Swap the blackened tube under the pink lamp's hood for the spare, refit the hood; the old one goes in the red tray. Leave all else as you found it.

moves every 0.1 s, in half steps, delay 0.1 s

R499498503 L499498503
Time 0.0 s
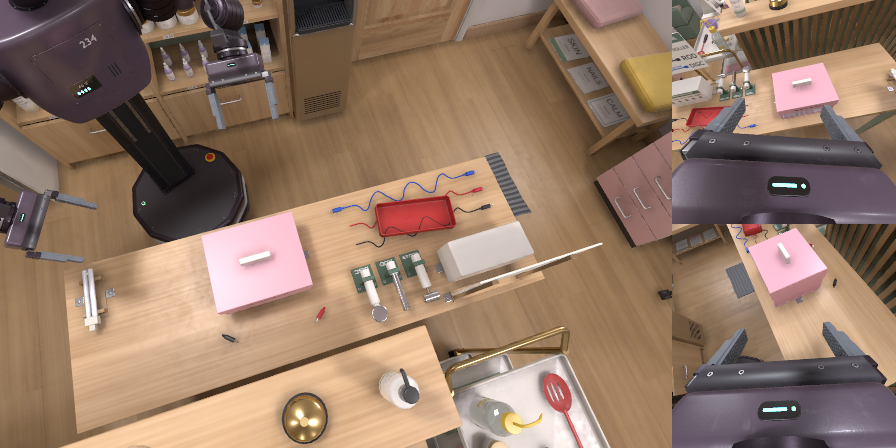C571 R375700313575566499494504400110e261688332 L462674366520555419403521490110e468668486

R499492503 L499492503
R499480503e499478498 L499480503e501482497
R498466501e500464500 L499466503e500468500
R498462501e501460502 L497462503e500460500
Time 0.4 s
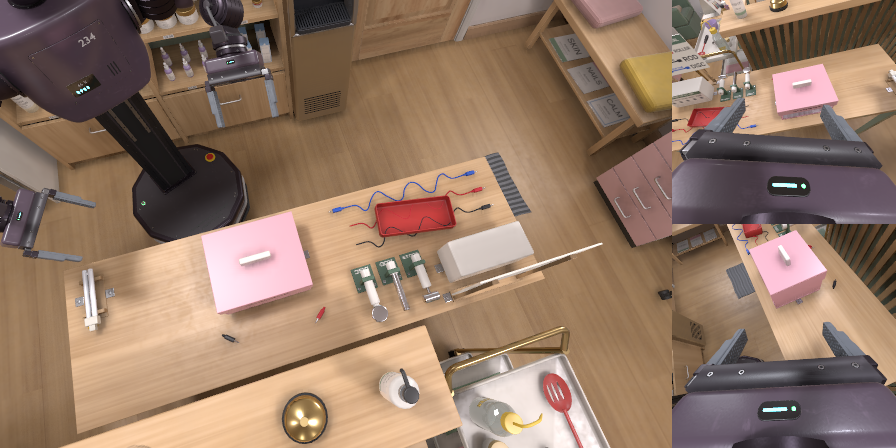C571 R376697313575566499495504400110e261686332 L462671366520555419403521490110e468666486

R497472503e500468500 L497472503e500470500
Le501486497
hold
hold
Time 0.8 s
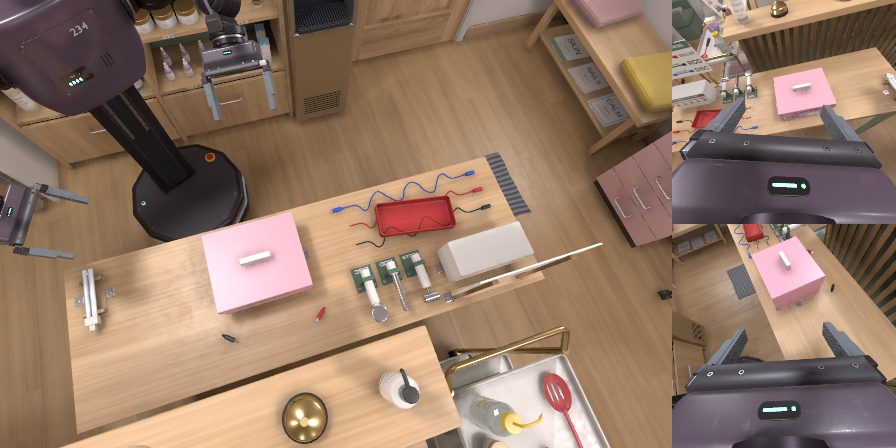C571 R375692313575566499495504400110e261680332 L462666367520555419403521490110e468660486

hold
R499496503
hold
hold
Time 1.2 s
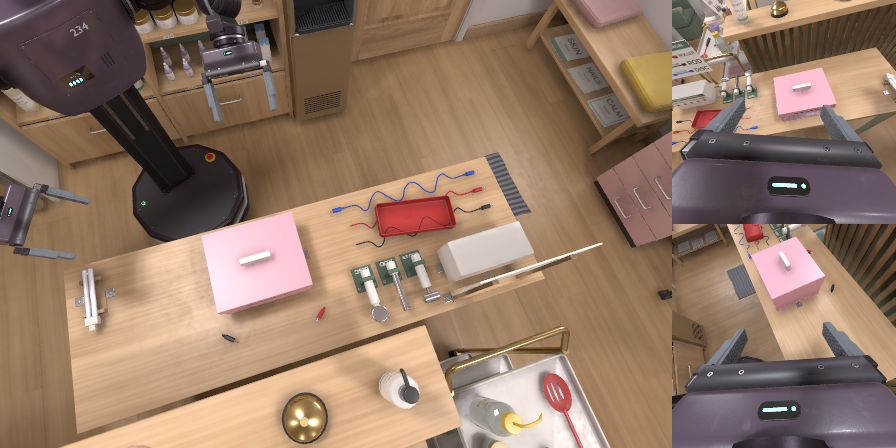C571 R375692313575566499494504400110e261680332 L462666367520555419403521490110e468660486

hold
hold
B502503499
B505509496
B510516493
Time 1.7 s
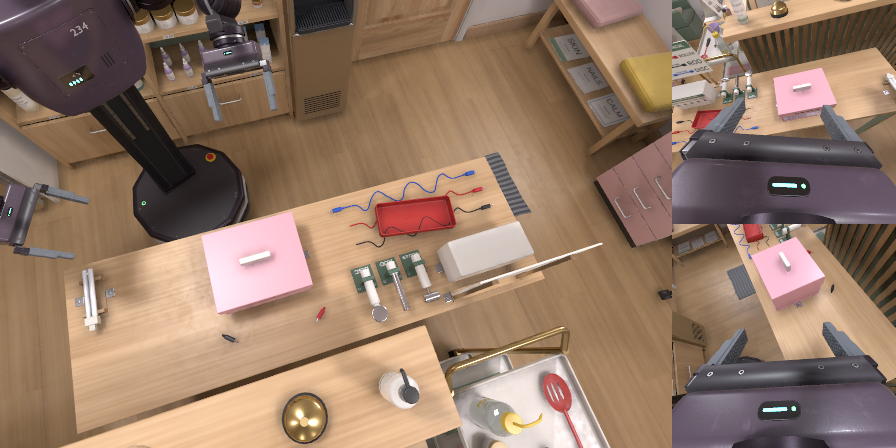C571 R376692313575566498494504400110e261680332 L462666366520555419403521491110e468660486

B514523491
L508502503 B517529489
B520534486
B524539483
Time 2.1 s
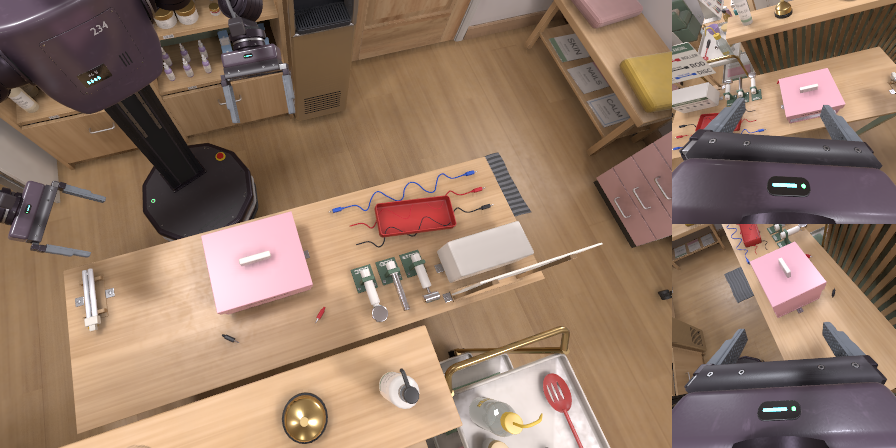C571 R385692314575566496491504400110e269680336 L474666365517555418402521494110e481660485

B527544481
B530548480
B532551479
B534554477
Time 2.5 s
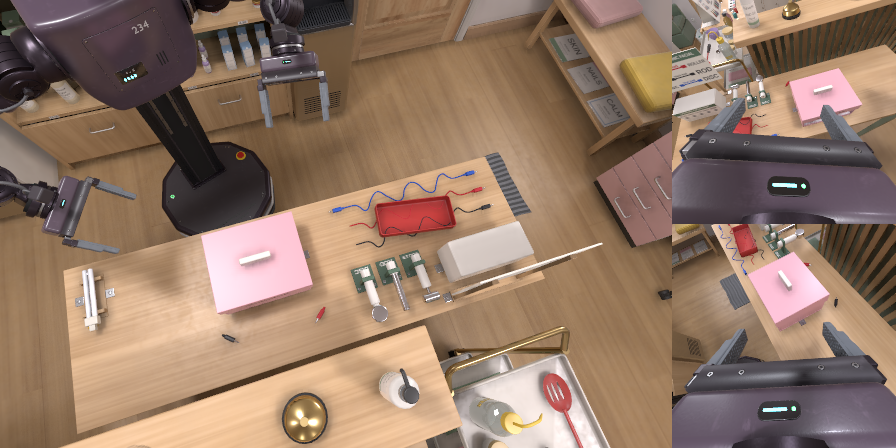C571 R401692316575566492485504401110e286680345 L492666361512555417402521499110e506660480

B535557476
B536559475
B537559475
B537560475
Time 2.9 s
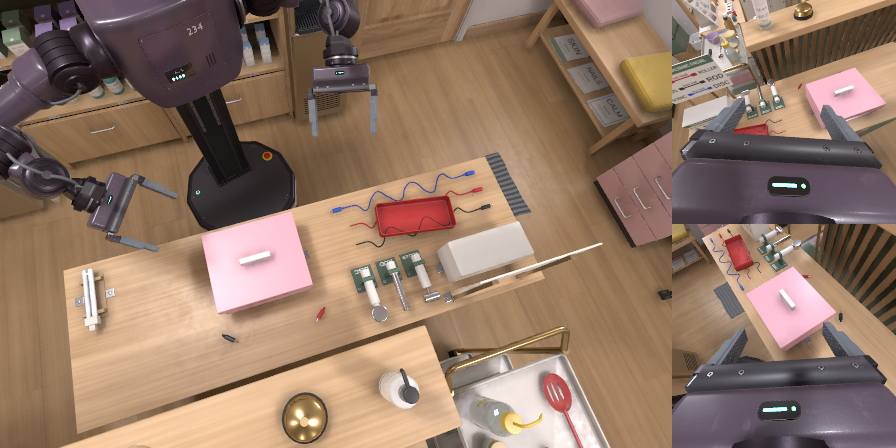C571 R422692316574566486478504403110e309680354 L516666355506555417402521507110e538660473

B537559475
B536558475
B535557476
B534555477
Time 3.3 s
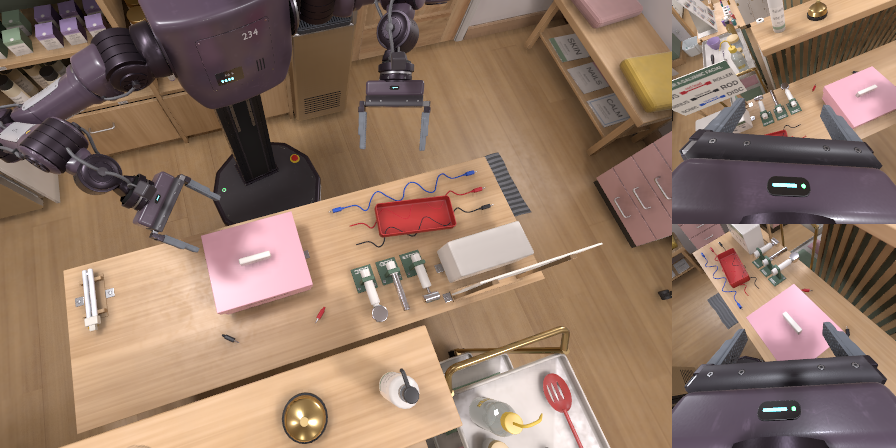C571 R443692315572566481471504405110e334680361 L541666347499555416403521514110e571660462

B532551479
B529547481
B526543482
B523538484
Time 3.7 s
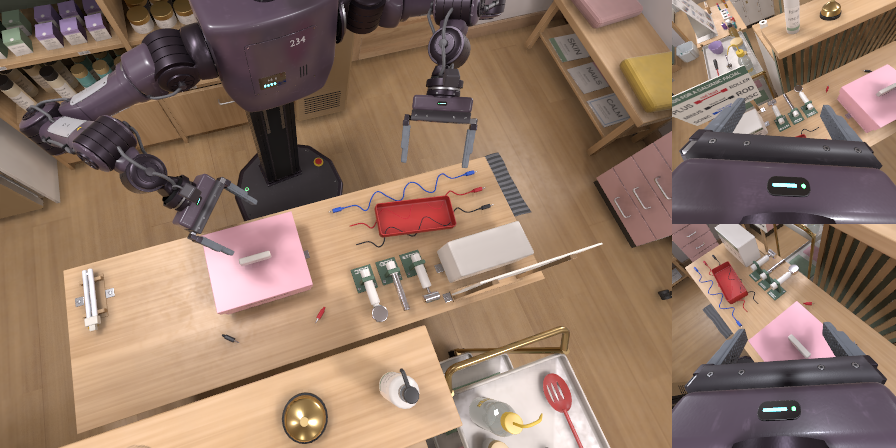C571 R462692313571566476465504407110e356680366 L561666338494555417404521520110e599660452

B520533486
B517527489
B513521491
B509515494
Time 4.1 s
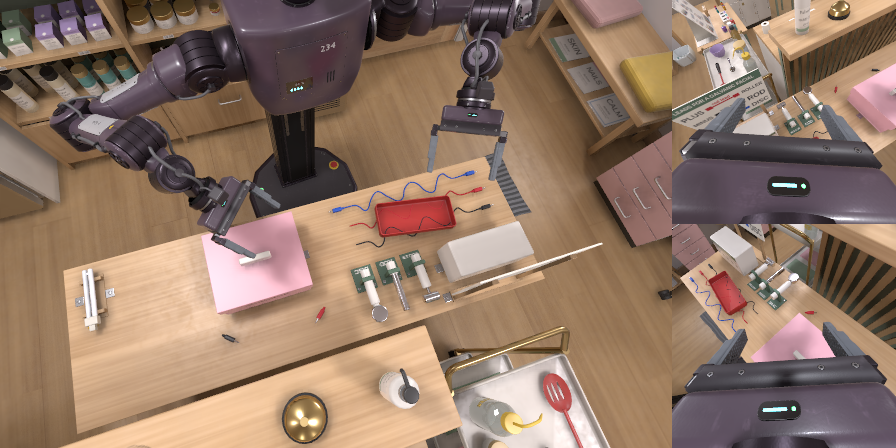C571 R473692312570566473461504408110e370680369 L573666333491555417405521524110e617660444

B505508496
hold
hold
hold
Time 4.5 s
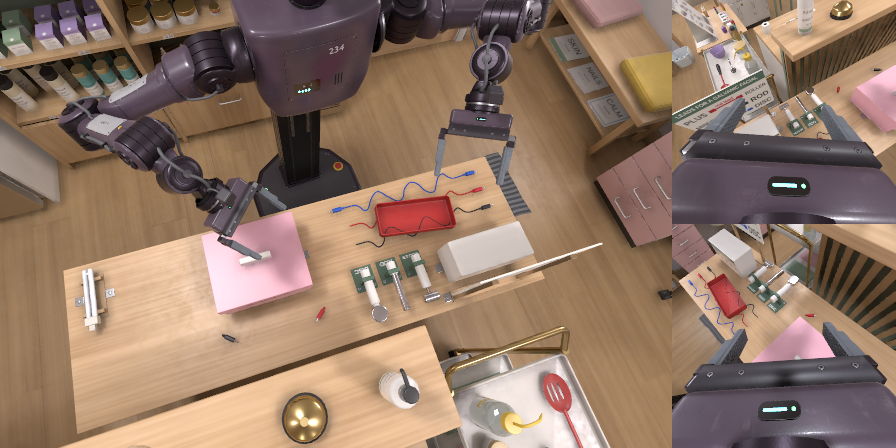C571 R475692311570566472460504408110e374681369 L575666331490555417405521525110e622660441

hold
hold
hold
hold
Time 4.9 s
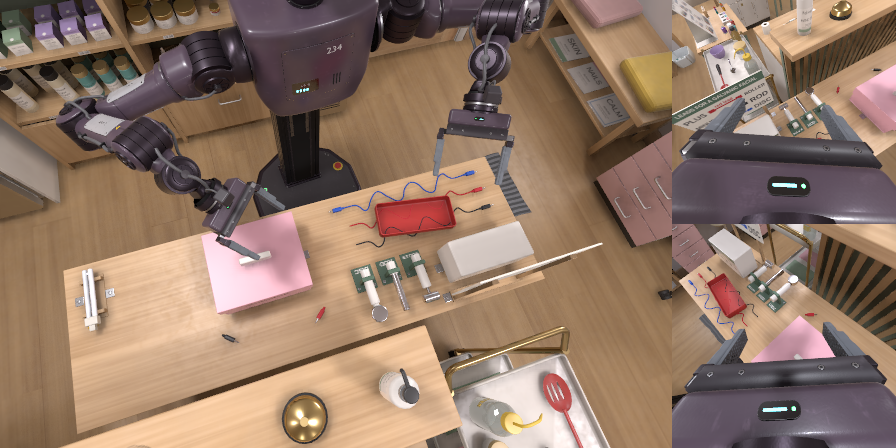C571 R475692311570566473460504408110e374680369 L575666331490555417405521525110e622660441

hold
R489490494506502504460 L480508499503504497460
R479482485513504510460 L460518492507510495460
R470474473519508514460 L439530483512514491460
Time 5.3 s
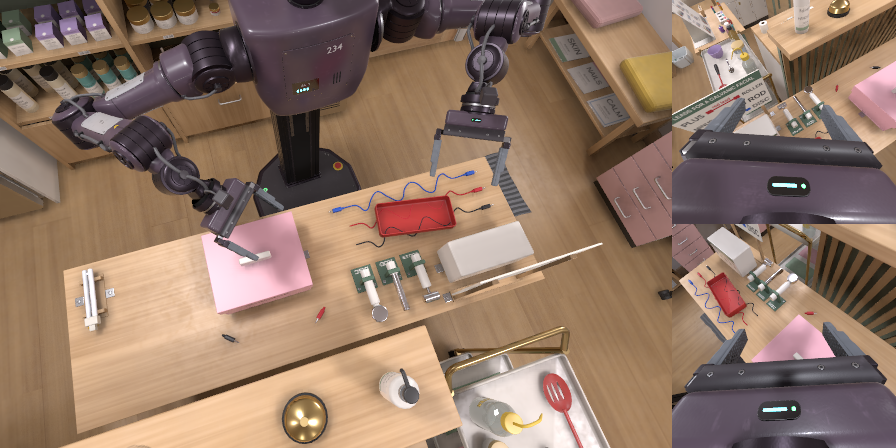C571 R473690310568569474459506409110e374678368 L572667331489556418406522528110e622660439

R461466466523510519500 L422540482513518490500
R453462463524510523500 L413542481515520490460
R451460464526512522460 L411542482515522490463
R449462464524512523460 L409542482515522490500
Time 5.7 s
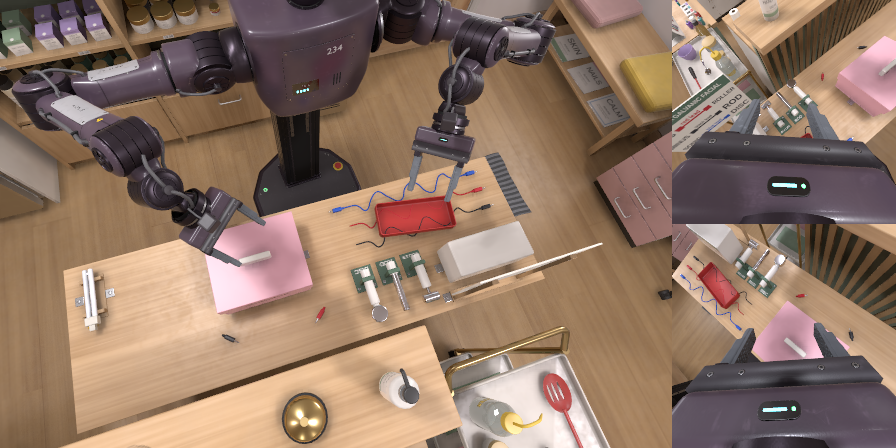C571 R464684302555582483451515414077e374653364 L555676326482566427413524543060e620662419

R447466463524512523472e551376488 L412544484516520491500e476408449
R442468463523512525500e566374493 L410544484516522491500e473396459
R436470463521514526500e582378495 L410544484517522493500e460436436
R428478460519514527500e595388494 L410544484516522496500e451484420
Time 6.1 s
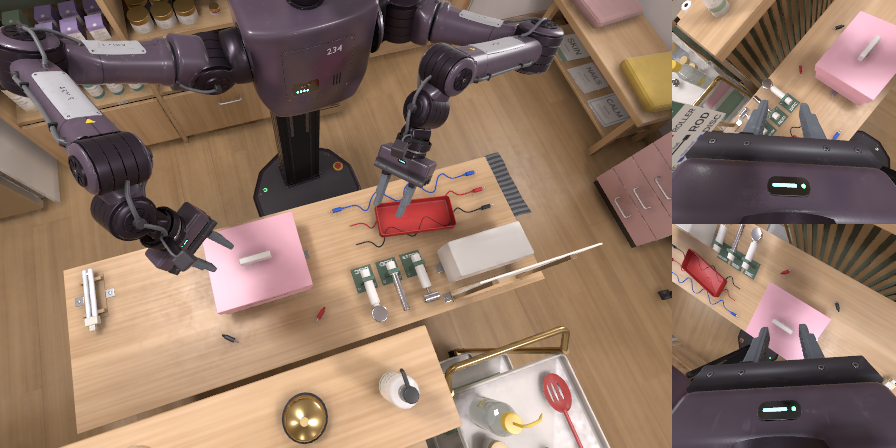C571 R452676293538592495440520423042e384625362 L535686321476575439423524559045e614650403

R418486457517516526500e600410486 L412542484514522497500
R412502462512516525500 L412542484514522497500
R406518469504516522500 L411540486514522497500
R407538477496516517500 L407538488513522499500
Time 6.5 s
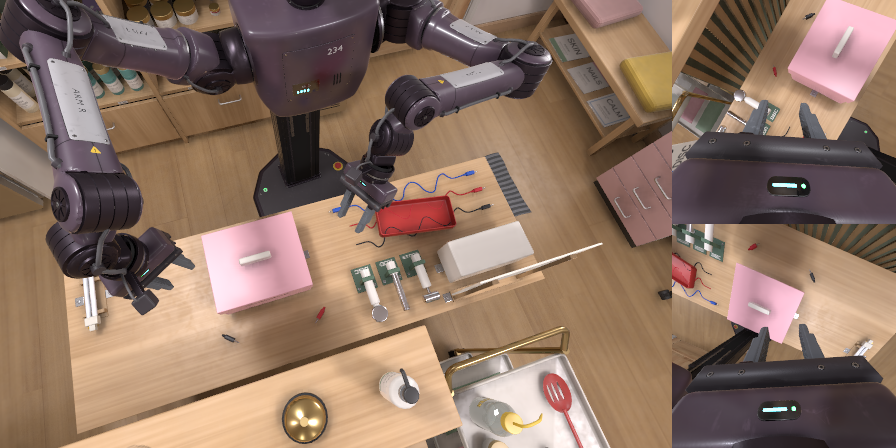C571 R433675283520598502428517433042e403607360 L515696317470583452435519574045e602648386

R411554486487516510500 L407538488513522499500
R419568496480514504500 L409540487513524499500
R430574502478512498500 L409538487511524500500
R440576507476512494500 L414538489512522502500
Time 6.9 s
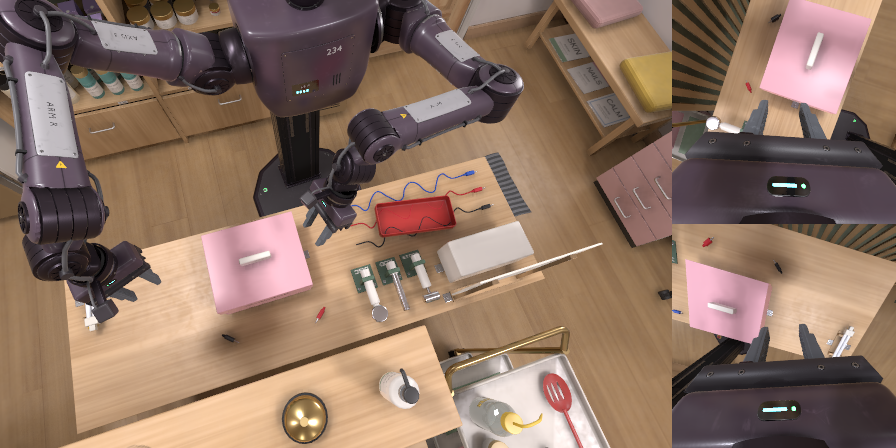C571 R414689280515598490420506441042e394612362 L494705313463587467449511586045e587649372

R450578509474512493500e418584552 L418536488510522503500
R461576511473508491500e439564559 L422532488508520503500
R469570514475506491500e464532560 L430528491508518503500
R474558517479506491500e481514549 L442524495506516504500
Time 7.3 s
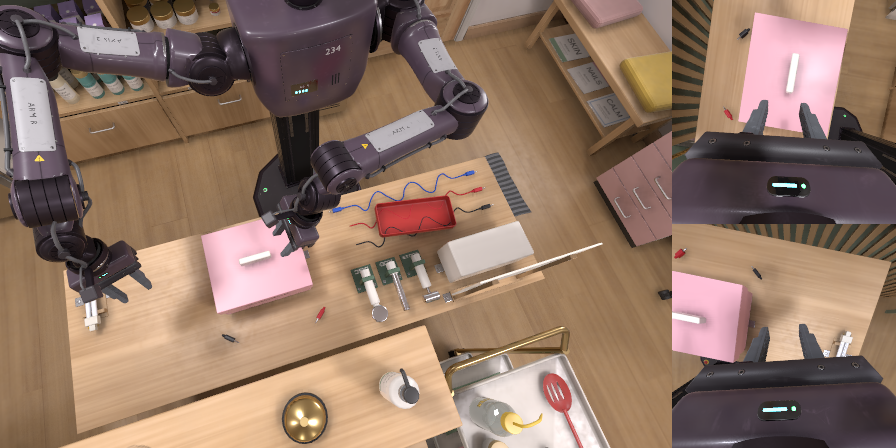C571 R403706281520593470416501446042e377628375 L476713310458589480464503593045e570652364

R480544514484506491500 L457518496503512503500
R487526510491504493500 L475510497501506502500
L489502500501502502500
R500500504
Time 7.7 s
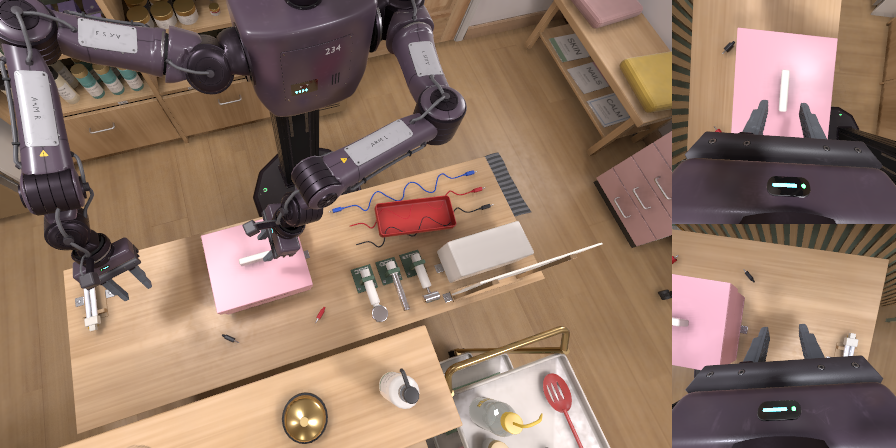C571 R399714283524589461414501449042e374630384 L467717308455588486471500596045e560654362

hold
hold
hold
L502498506
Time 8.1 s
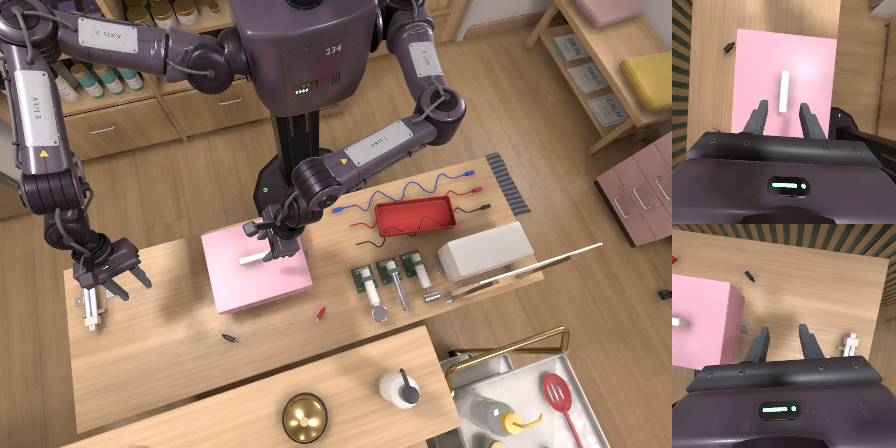C571 R399714283524589461414501449042e374630384 L467717308455588486471500596045e559654361

R500496506 L503496507
hold
hold
hold
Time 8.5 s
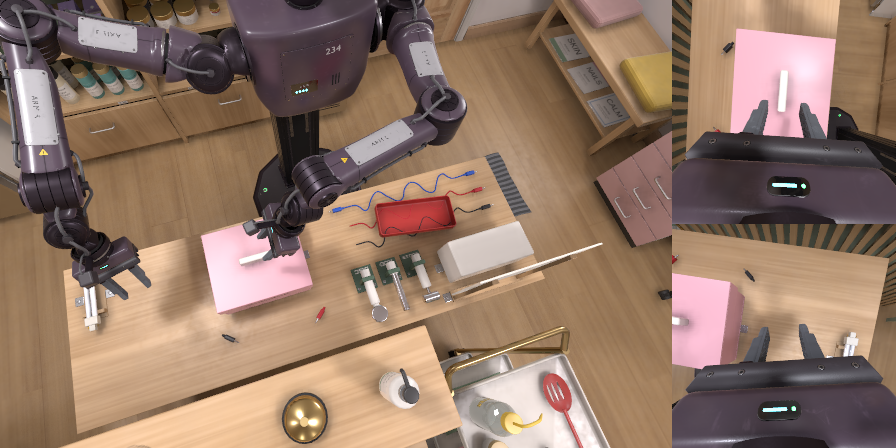C571 R399714284524589461414501449042e374630384 L467716309455588486471500596045e560654362

hold
L494514500
L487528499
L481542497
L478548494
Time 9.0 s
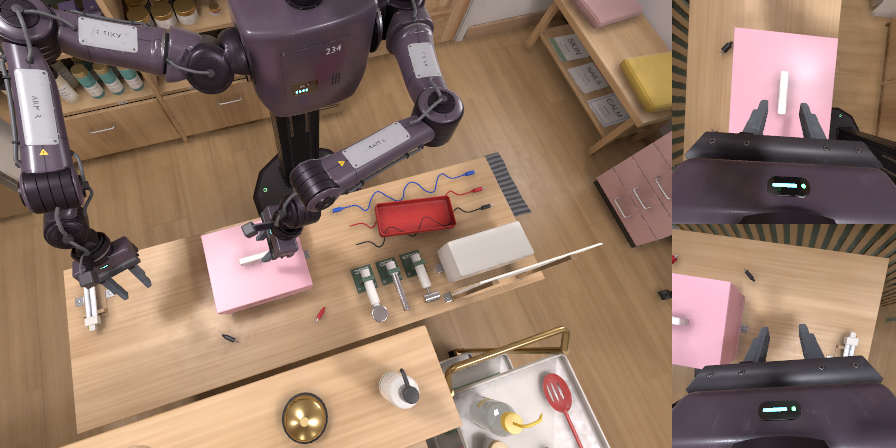C571 R399714283524589461414501449042e374630384 L466720308455588487471500596045e558655361

L478546494
L481540495
L486532497
L489522500
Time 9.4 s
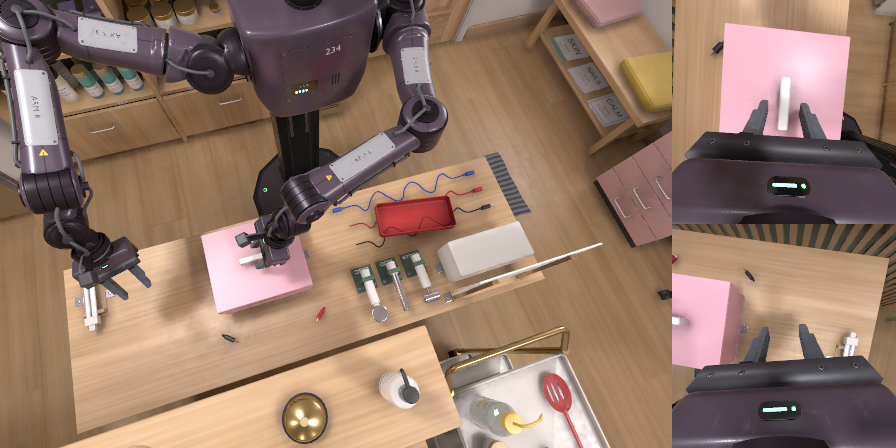C571 R399714283524589461414501449042e374630384 L461730306455588487471500596045e552660360

L494512502
hold
L501498504
hold
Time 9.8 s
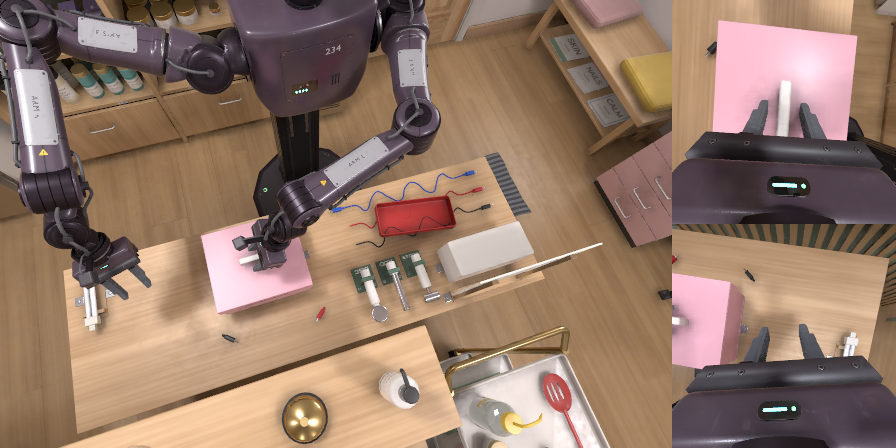C571 R399714283524589461414501449042e374630384 L459733306455588486471500596045e550662360

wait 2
L501498504499500498460
L501498504499500498460
L501498504500500500460
hold
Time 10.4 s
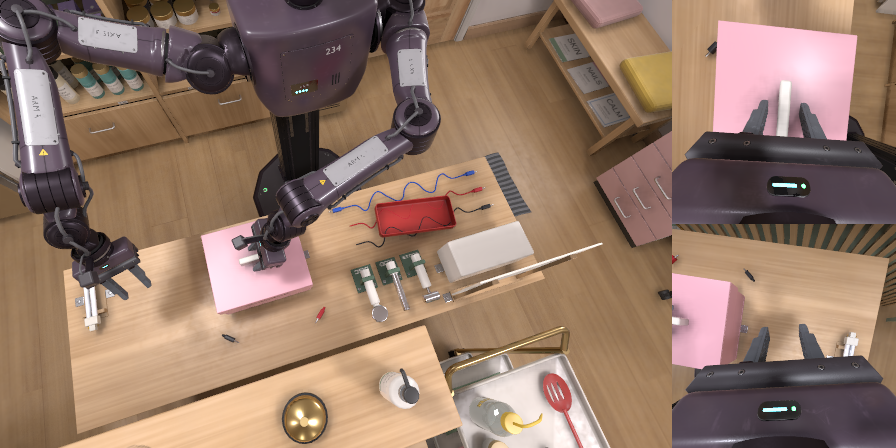C571 R399714283524589461414501449042e374630384 L459733306456589486471500596045e550662360

L501498504500500500468
hold
hold
hold
L501488504
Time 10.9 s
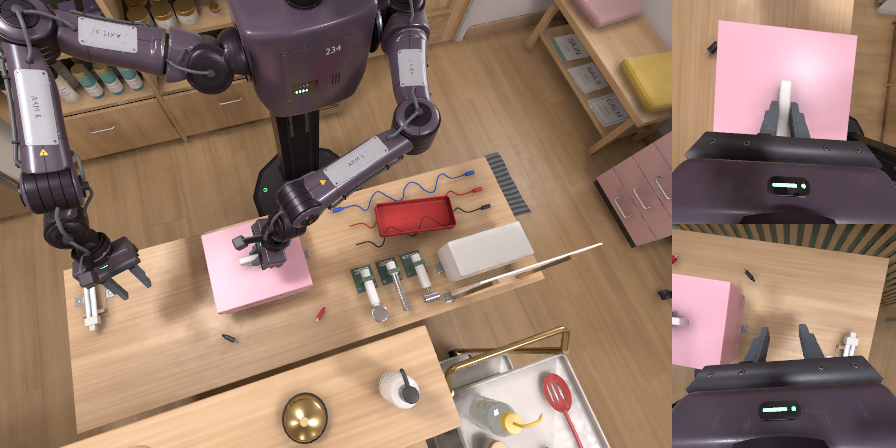C571 R399714283524589461414501449042e374630384 L459733306456589486471500596016e550662360

L501470504
L501450502
L501440502
L503430503
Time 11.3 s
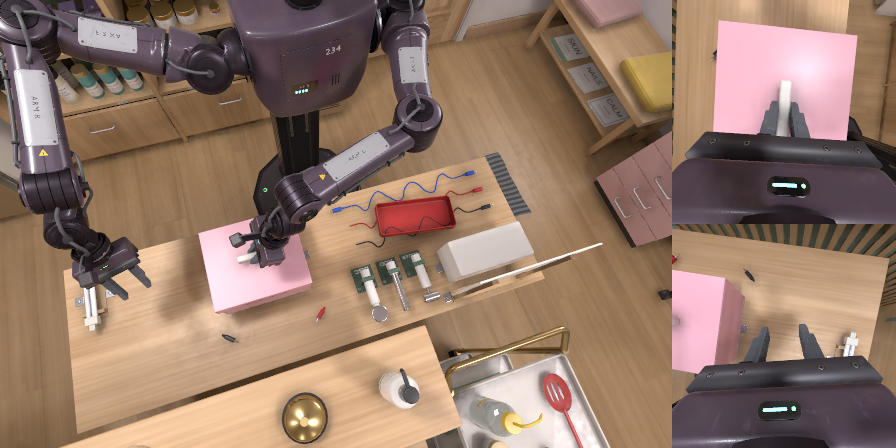C571 R399714283524589461414501449042e374630384 L459726306456589486471500596016e550659360

L507416506
L526420511498496501500
L556438521501490502500
R514498507499502503500 L582460528501484502500
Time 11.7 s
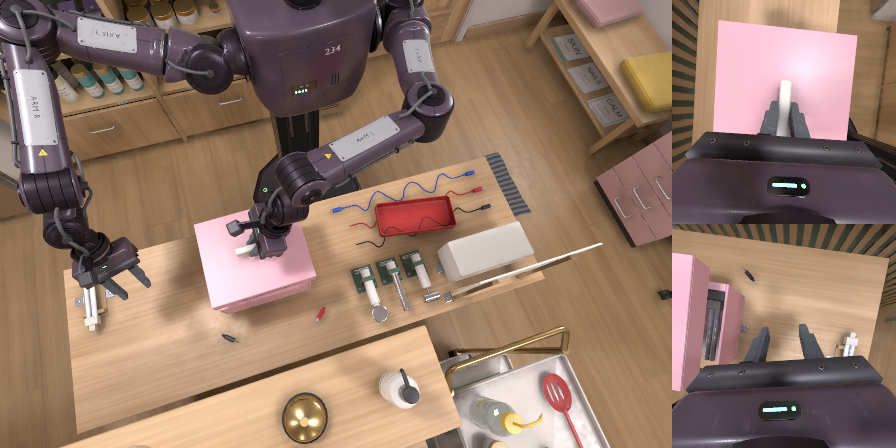C571 R399714283524589461414501449042e374630384 L463710307456589485469501595016e553651361

R533500513501504502500 L597482532500480500500
R556504521501506502500 L602494535500480500500
R578510527503508501500 L600498535500480500500
R592512530503510501500 L598498536500480500500
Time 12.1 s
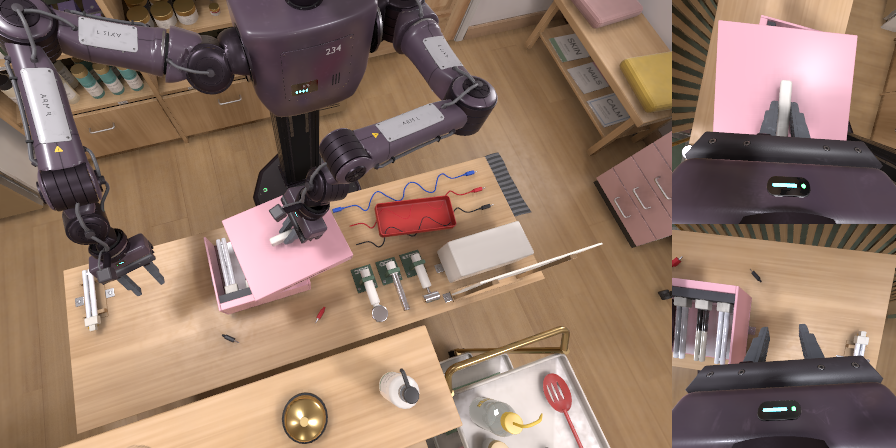C571 R408715286521589460412500452042e374630385 L484707314458588478455501589016e574651366

R595512533503510501500 L600498535500480500500e581498547
R597512532503510501500 L600498535500480500500e581488556
R598512534503510501500 L600498535500480500500e573494559
R588512532503510501500 L590498531502482499500e563500556
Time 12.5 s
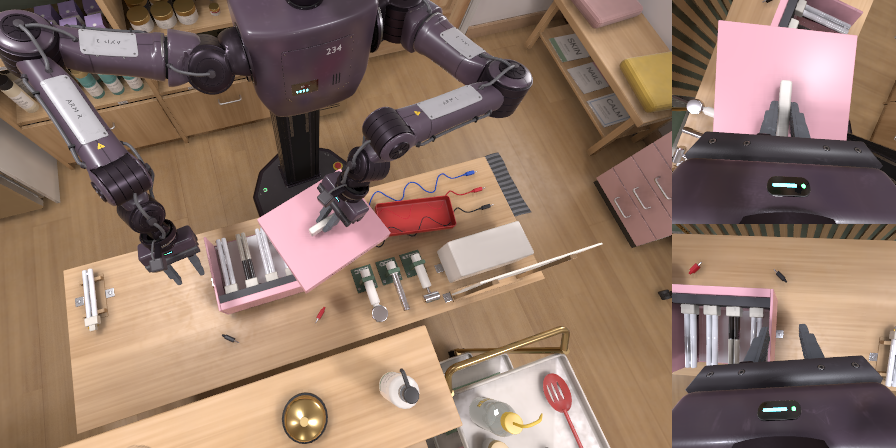C571 R429718293518590461409500459042e373635379 L506707321462588472441501581016e593651377

R571508526503508501500 L572498525502486499500
R558508520503508501500 L560498521500488500500
R549508519503506501500e518658432 L553498520500488500500
R537506517502504499500e524602452 L543498515500490500500
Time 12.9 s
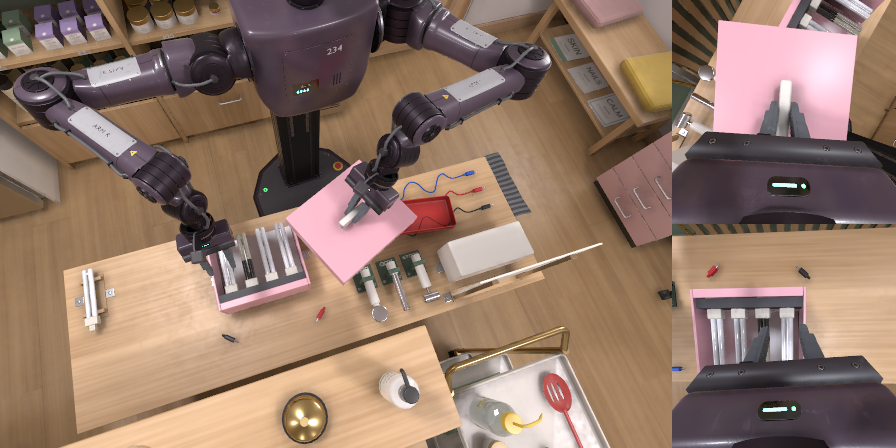C571 R445721298515591462406500465042e373654366 L521707326466588468433500574016e605652388

R533500513500502500500e522536463 L531496513500494500500
R527502513501502502500e519506467 L527498513500496500500
R526502511501502502500e514496471 L526498511500496500500
R525500509e513492473 L526498511500494500500
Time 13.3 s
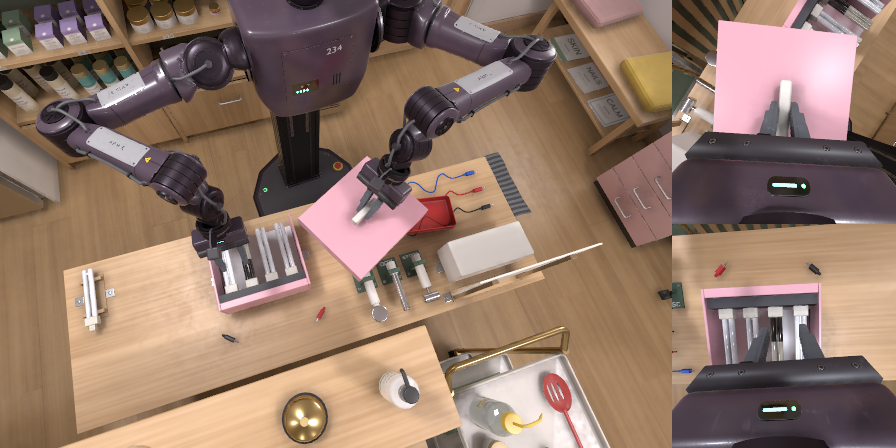C571 R451722300513592462406500467042e377666358 L528707328467589467429500571016e609652394

R525500509502502499500e515488473 L523496510500494500500
R523502510502504499500e514492475 L523496510500496500500
R529502512500504500500e518488469 L530496512498494501500
R534504515501504502500e526484462 L536496516498492501500
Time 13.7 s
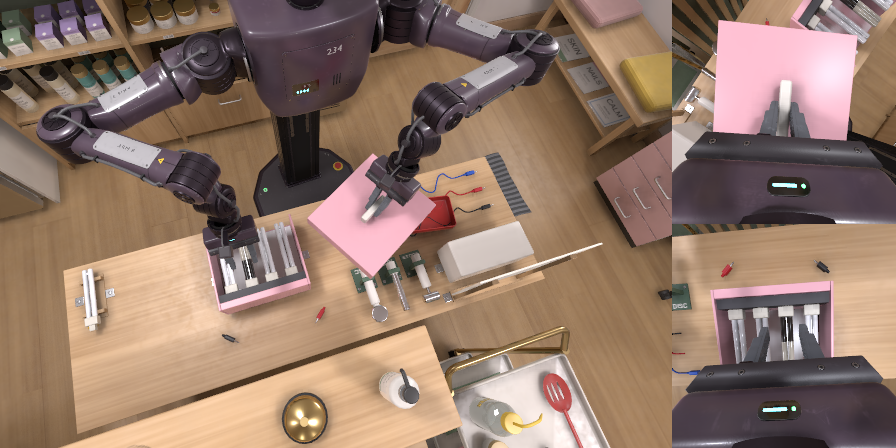C571 R457722301513592463405501469042e380664353 L534707330469589466426500568016e612653399

R528500510 L531498513
R514500507 L516496507500498500500
L501498504
hold
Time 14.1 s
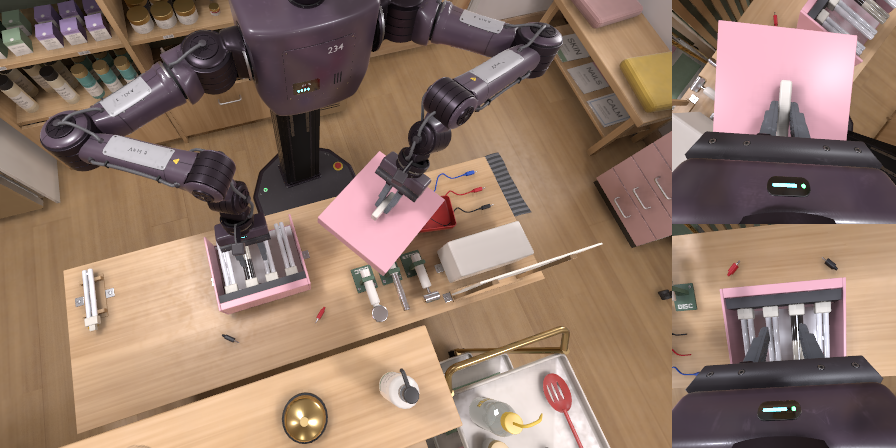C571 R461723303511592463404500471042e383662348 L539707332470588464424500565016e615653404

hold
hold
hold
hold
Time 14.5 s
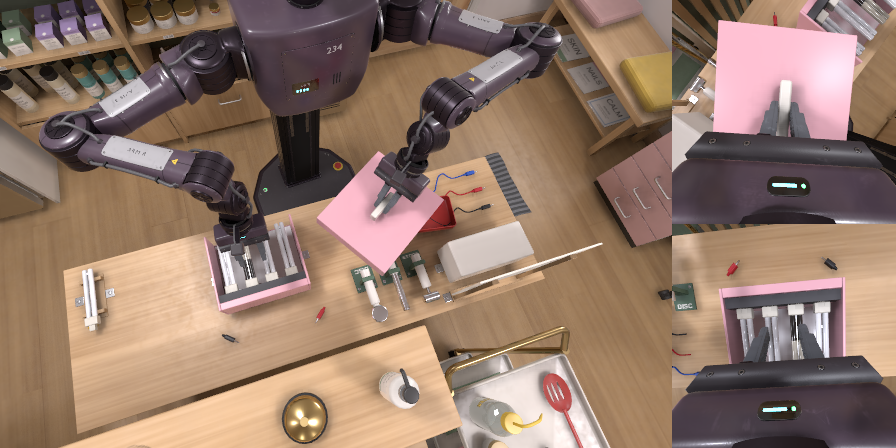C571 R461723303511592463404500471042e383662348 L538707331470588464424500565016e615653404

R501498502
R501498502
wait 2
R490510496
R478524487500502500500
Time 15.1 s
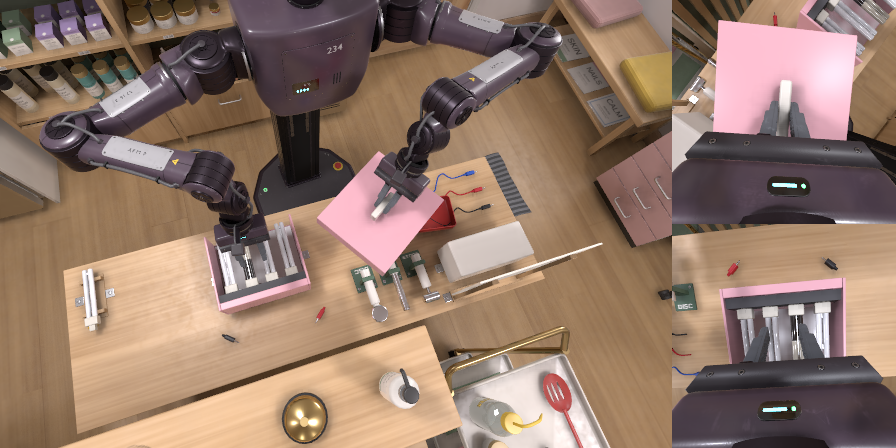C571 R461723303511592463404500471042e383662348 L538707331470588464424500565016e615653404

R475540480
R480550476
R492548480
R500540485
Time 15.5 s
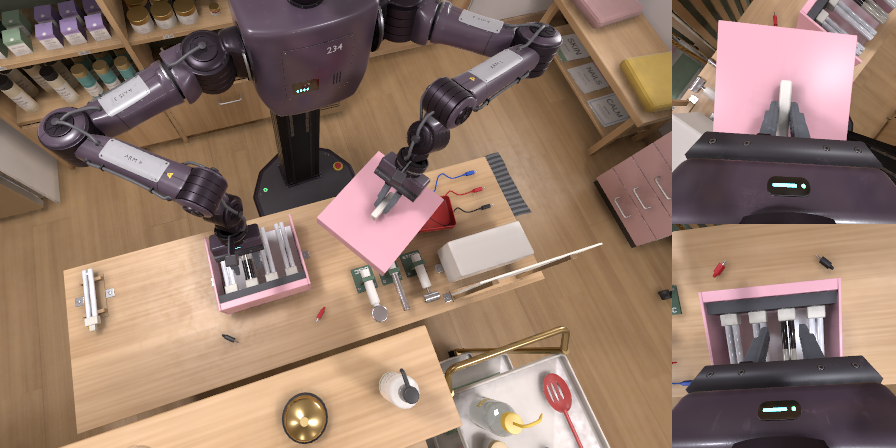C571 R457731298511592463404500471042e381663351 L538707331470588464424500565016e615653404

R504530488
R505526491
R506524493
R504522494e506500489
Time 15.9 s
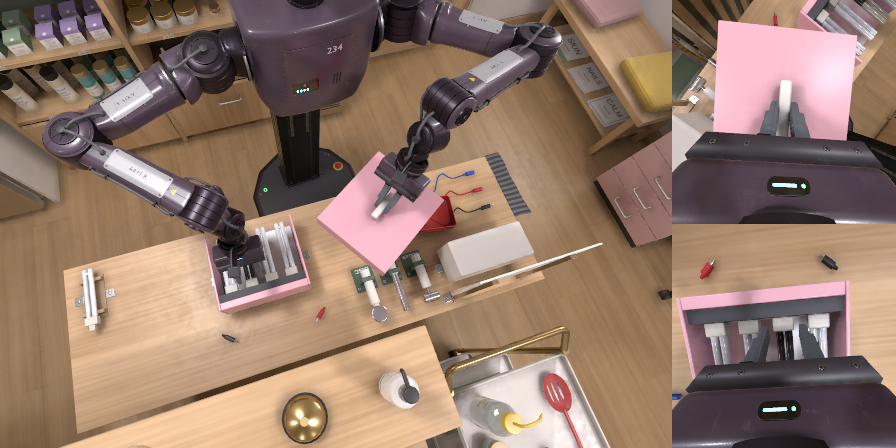C571 R457739295511592463404500471042e382665350 L538707331470588464424500565016e615653404

R501512497
hold
hold
hold
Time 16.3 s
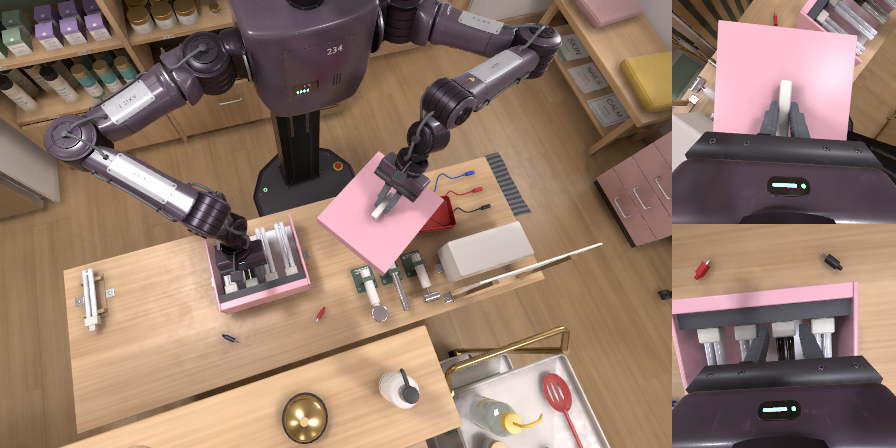C571 R457743293511592463404500471042e383665349 L538707331470588464424500565016e615653404

R501498502500500500460
R501498502500500500460
R501498502498500501460
hold
R500498504500500500468
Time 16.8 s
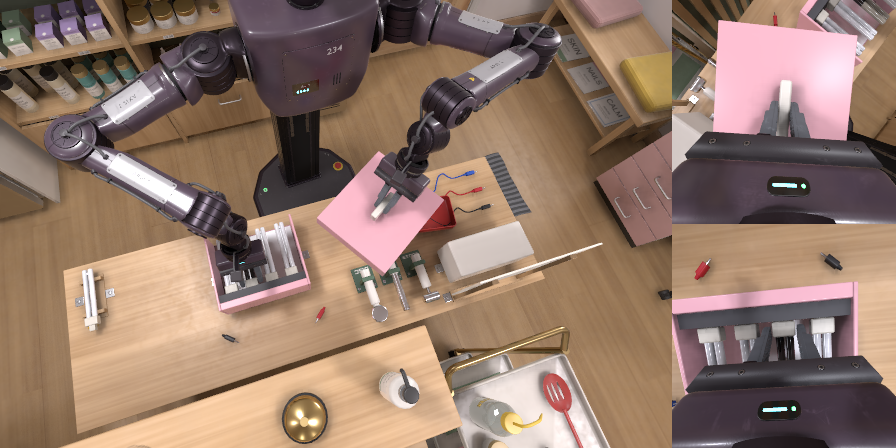C571 R457743293511592462404500471031e383665349 L538707331470588464424500565016e615653404

hold
hold
R498498512
R496498521
R493498531
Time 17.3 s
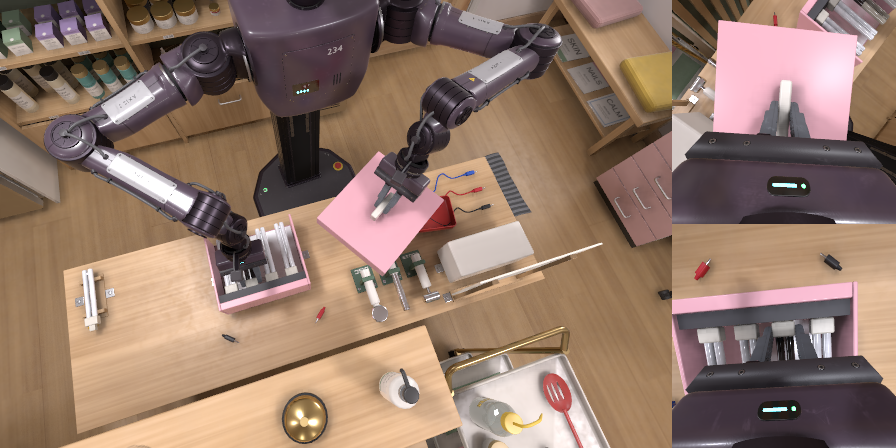C571 R457743293511592462404500471031e383665349 L538707331470588464424500565016e615653404

R494496528
R494486524
R495470519
R496442512
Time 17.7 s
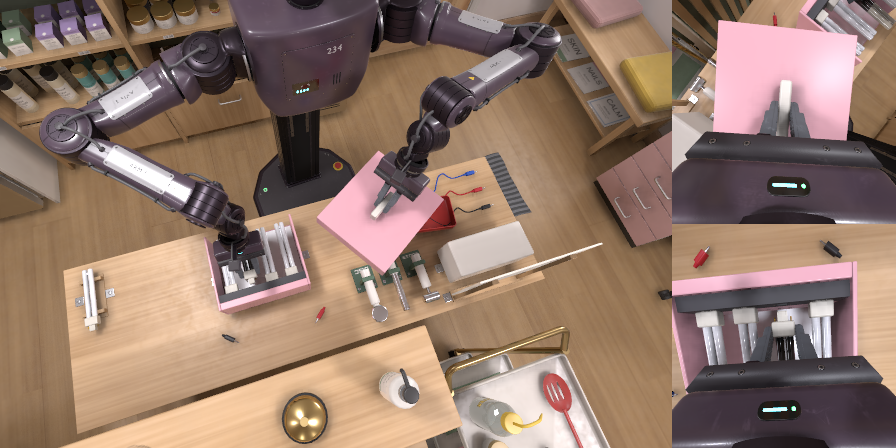C571 R456741299511592462404500471031e380664352 L538707332470588464424500565016e615653404

R504424509500498500500
R525430514500494500500
R549448519500486500500 L504496505
R576472528500478500500 L523498508500496500500
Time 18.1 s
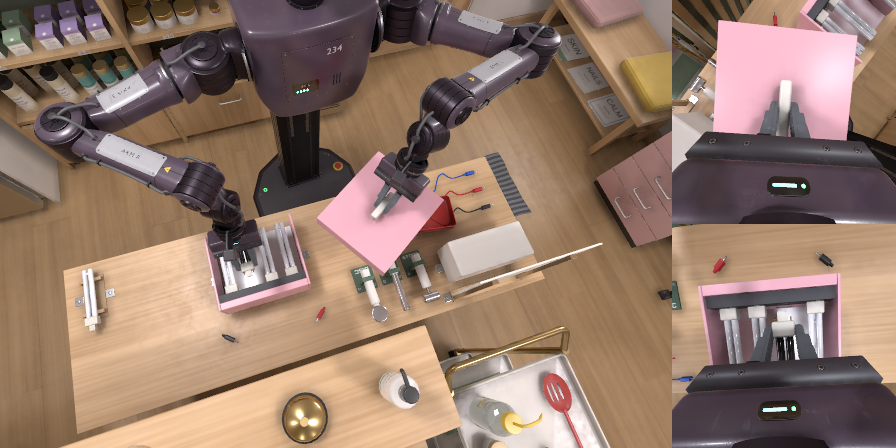C571 R457728302512592463405500469031e380662352 L538707331470588464424500565016e615653404

R598492534501472502500 L543498515500492500500
R607500537500470500500e569474429 L568498525498486501500
R608500539500470500500e571450440 L588496532498482501500
R604496538500470500500e575448446 L595496538500480500500e523508584
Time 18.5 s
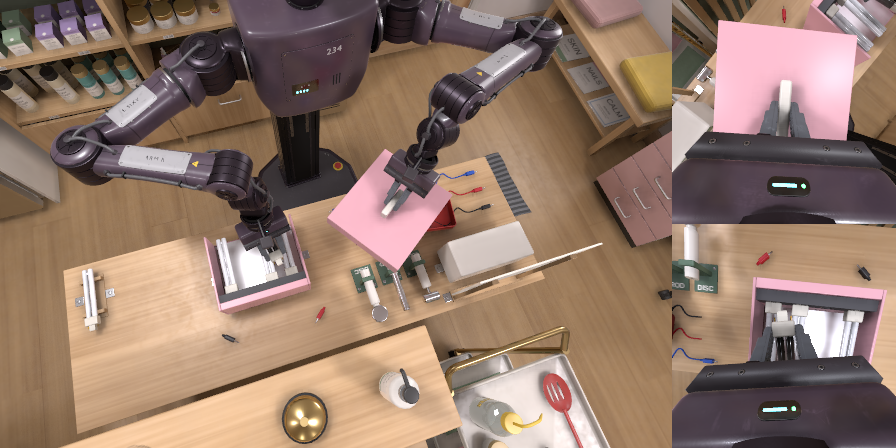C571 R477725308519592466413500451031e392660339 L547707334472588462420501560016e618654412

R602498539500470500500e583454450 L597496537500480500500e515504587
R601500537500470500500e587464454 L597496532500480500500
R601504537500470500500e590482460 L597500532500480500500
R601500537499470498500 L597498532500480500500
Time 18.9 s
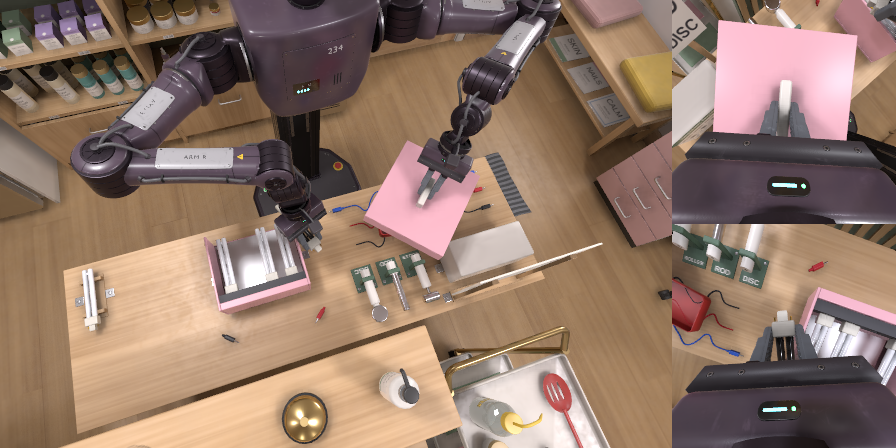C571 R500725316525592471426499433031e410650328 L568707341478588458412500548016e622656432

R602500539501468497500 L596496535500480500500
R599500538500470500500 L596496535500480500500
R599500538500470500500 L595496533500480500500
R599500538499470498500 L595496533500480500500
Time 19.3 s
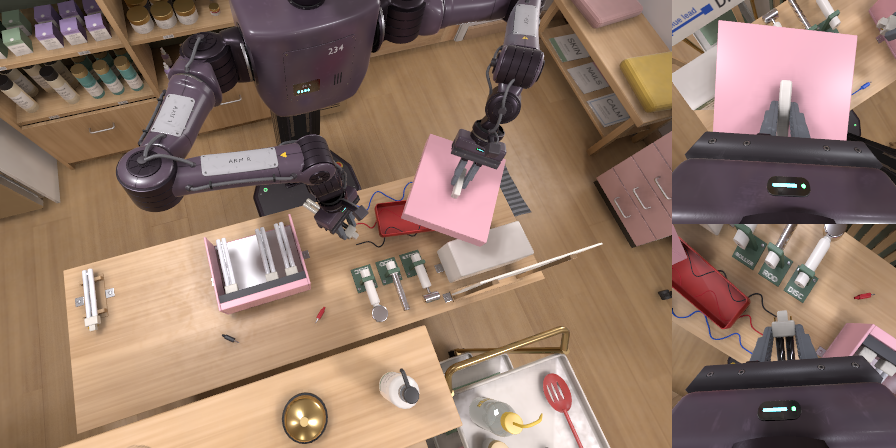C571 R522726324531592478443499418031e430649322 L590707348484588456406500534016e621658449

R598500536499470498500e588498499 L593496534499480498500
R598500536499470498500e588506504 L593496534499480498500
R595498538500470500500e587516508 L593496534500480500500
R590500537502468499500e581512513 L596496535500478500500
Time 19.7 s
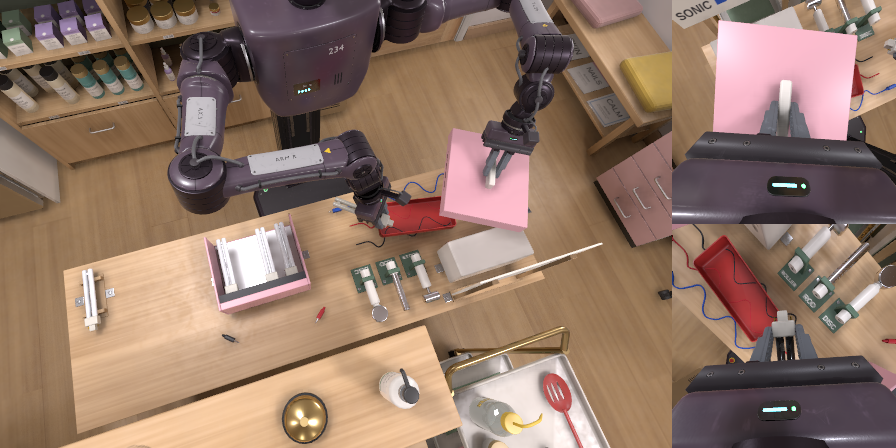C571 R545726332536592485464499407031e450650321 L612707355491588453402500519016e618659460

R584504533501468497500e574504518 L593496534502478499500
R584516531499474498500 L589496533501480497500
R586526532499480498500 L581496530499482498500
R584538531500484500500 L563496524500486500500
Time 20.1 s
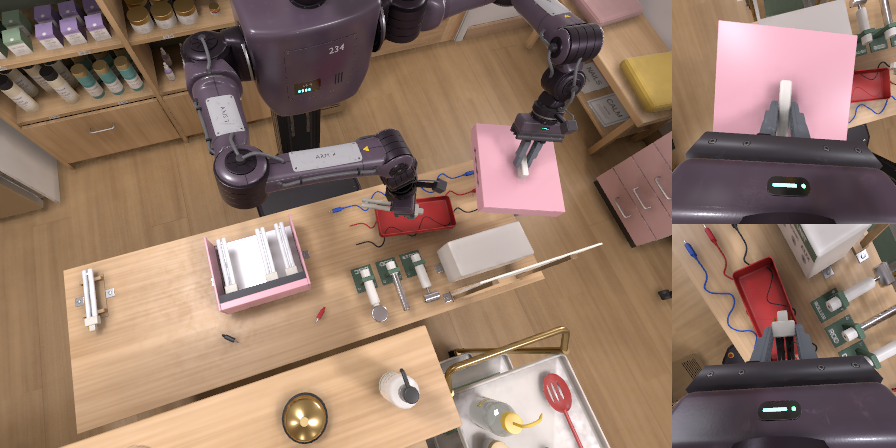C571 R565728339538592494486500401031e468651325 L633707363498588453400500504016e616660465

R574542529500484500500 L543496517500492500500
R556534523499486498500 L518496508499496498500
R536522514499490498500 L501494502
R514510507
